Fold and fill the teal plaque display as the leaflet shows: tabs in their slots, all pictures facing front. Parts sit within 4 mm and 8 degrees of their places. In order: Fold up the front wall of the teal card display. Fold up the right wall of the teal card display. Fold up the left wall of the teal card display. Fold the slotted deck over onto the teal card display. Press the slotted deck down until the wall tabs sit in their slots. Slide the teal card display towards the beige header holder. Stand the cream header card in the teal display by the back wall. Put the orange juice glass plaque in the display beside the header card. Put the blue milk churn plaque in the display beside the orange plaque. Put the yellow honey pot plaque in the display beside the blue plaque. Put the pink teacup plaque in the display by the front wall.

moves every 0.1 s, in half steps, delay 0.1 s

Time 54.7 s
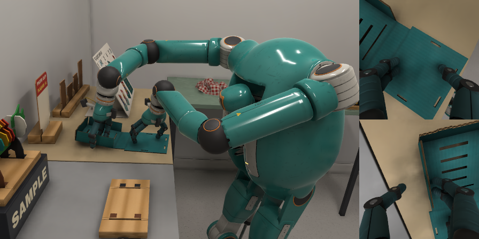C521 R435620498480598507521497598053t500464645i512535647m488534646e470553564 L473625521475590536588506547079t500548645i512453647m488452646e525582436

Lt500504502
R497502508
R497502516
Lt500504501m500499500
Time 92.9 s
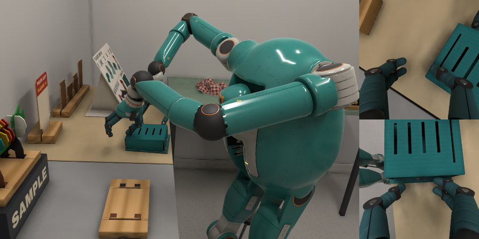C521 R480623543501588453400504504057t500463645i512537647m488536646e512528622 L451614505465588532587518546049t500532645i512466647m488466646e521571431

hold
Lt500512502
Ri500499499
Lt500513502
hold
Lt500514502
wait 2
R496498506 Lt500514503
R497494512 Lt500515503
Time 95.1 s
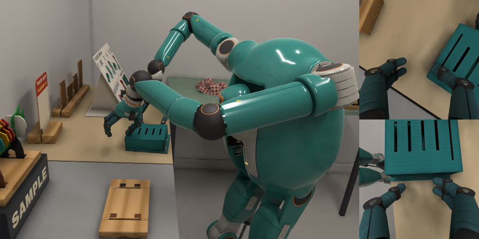C521 R479622545502588453400504504056t500463645i512535646m488536646e513527622 L450614505465588532587518547052t500535645i512466647m488466646e521570431

L502514500
hold
L502514502t500511501
Lt500510501
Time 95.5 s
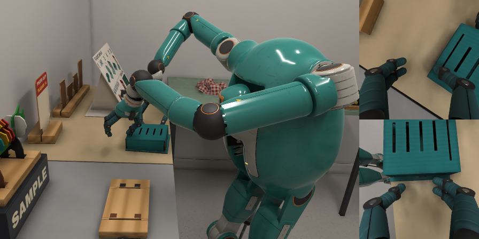C521 R479622545501588453400504504056t500463645i512535646m488536646e513527622 L450613505465588532587518546054t500537645i512466647m488466646e521570431

L502514502t500509501
Lt500508501
hold
Lt500507501
Lt500506501
hold
L500516502t500505501
Lt500505501
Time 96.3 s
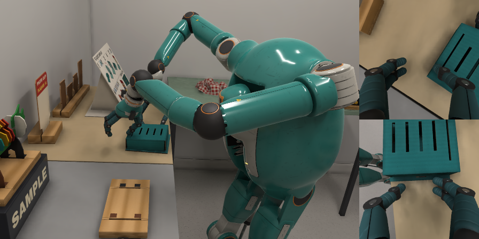C521 R479622545501588453400504504056t500463645i512535646m488536646e513527622 L450613505464588531587518546054t500537646i512466647m488466646e521570431

Lt500504501
L500514502
hold
Lt500505501
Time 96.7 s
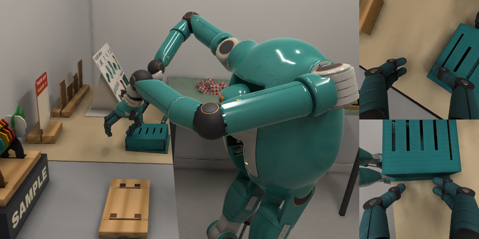C521 R479622545502588453400504504056t500463645i512535646m488536646e513527622 L450613505465588532587518546053t500536645i512466647m488466646e521570431

Lt500505501
hold
L500514500
hold
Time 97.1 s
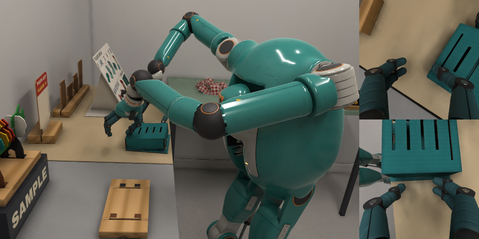C521 R479622545502588453400504504056t500463645i512535646m488536646e513527622 L450613505464588532587518546052t500535645i512466647m488466646e521570431

hold
R500506496
R500508494
R499506492
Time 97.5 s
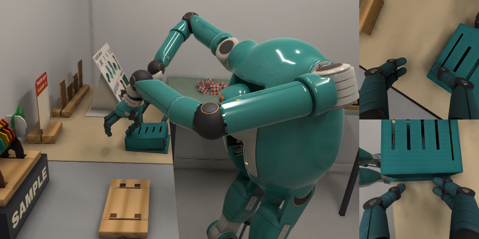C521 R479623544502588453400504503056t500463645i512535646m488536646e512527622 L450613505464588532587518546052t500535645i512466647m488466646e521570432

R499502492
R499502492
R500502494i500500501
R500500496
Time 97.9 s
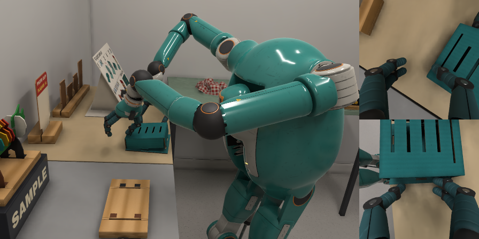C521 R479623543501588453400504504056t500463645i512536646m488536646e511528622 L450613505464588532587518546051t500535645i512466647m488466646e521570432

hold
hold
hold
hold
hold
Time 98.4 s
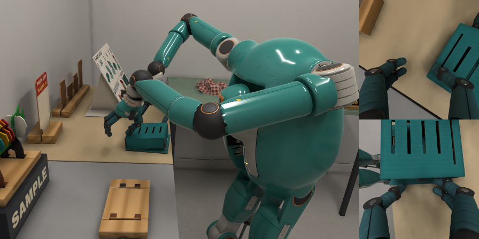C521 R480623542501588453400504504056t500463645i512536647m488536646e511529622 L450613505464588532587518546051t500535645i512466647m488466646e521570432

R498502506
R499500510
R501498512
R501496510 Lt500506500
R500498506
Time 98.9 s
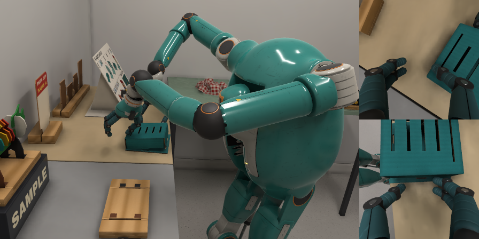C521 R479623544501588453400504504056t500463645i512536647m488536646e512528622 L450613505464588532587518546051t500535645i512466647m488466646e521570432

hold
Lt500507501
hold
hold
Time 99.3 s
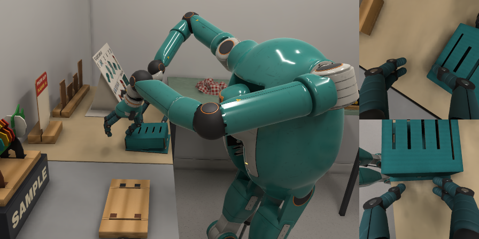C521 R480622545502588453400504504056t500463645i512536647m488536646e513527622 L450614505464588532587518547052t500535644i512466647m488466646e521570432

R500472496510500499500 Lt500507502
R501444490520500499500 L502514498
R508444475524498496500
R520456461526498496500
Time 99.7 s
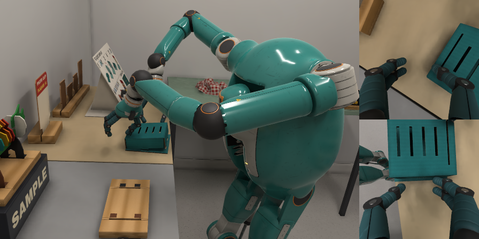C521 R480615543502592462400504504056t500463645i512536647m488536646e513525622 L450613505464588532587519546052t500535645i512466647m488466646e521570431

R525464450528500496500
R525472446528500496500 L500514500
R522486440526500496500e412548441
R520500437524498496500
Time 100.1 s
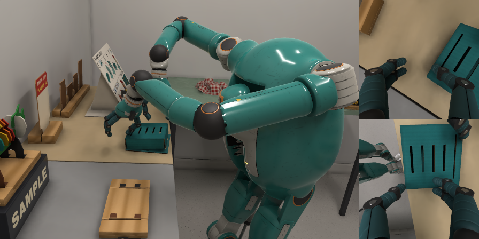C521 R486608533504598481400505503056t500463645i512536647m488536646e502532617 L450613505464588532587518547052t500535645i512466647m488466646e521570431

R520506437522498497500
R520510441522500497500
R515514457516500497500
R508518475508500497500
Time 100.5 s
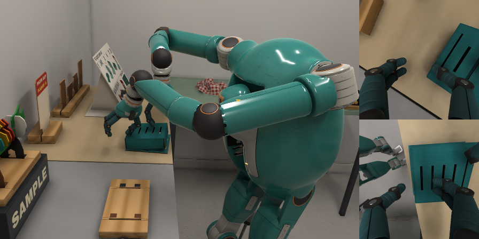C521 R490609521506600498400507503056t500463645i512536647m488536646e483543599 L450613505465588532587518546051t500534645i512466647m488466646e520570431

hold
R502504500
hold
hold
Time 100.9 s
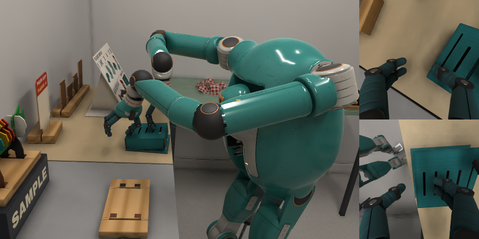C521 R491611519507600500400507504056t500463645i512536647m488536646e480546593 L450613505464588532587518546051t500535645i512466647m488466646e520570431

hold
hold
L502516500
R498502500 L504516500
L506514498t500508502
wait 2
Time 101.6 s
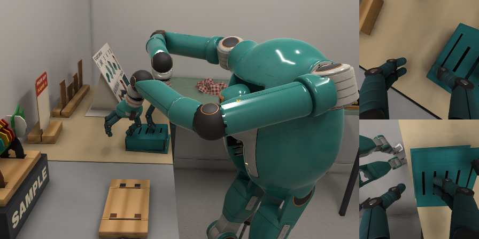C521 R491611519507600500400507504056t500463645i512536647m488536646e480546593 L451613505464588532587518546051t500534645i512466647m488466646e521570431

hold
Lt500507501
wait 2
R502510506
R505520510 L502514500t500507500
R504516506
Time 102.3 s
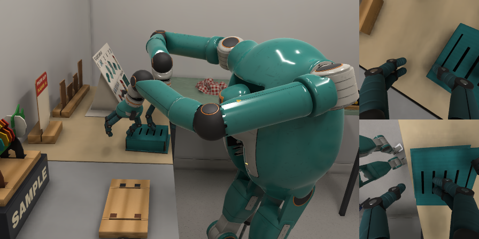C521 R491612519507600500400507504056t500463645i512536647m488536646e480546594 L451613505464588532587518546052t500535646i512466647m488466646e521570431

Lt500507500
hold
hold
R500504500 Lt500506501
R500512502
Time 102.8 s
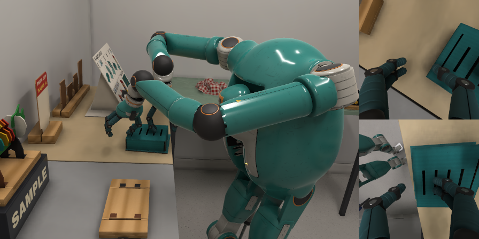C521 R491614520507600500400507504056t500463645i512536647m488536646e480547594 L451614505464588532587519547052t500535645i512466647m488466646e521570431

R500518502 L502514500
R500518502
R500516502i500501500 Lt500506502
Rm500501501
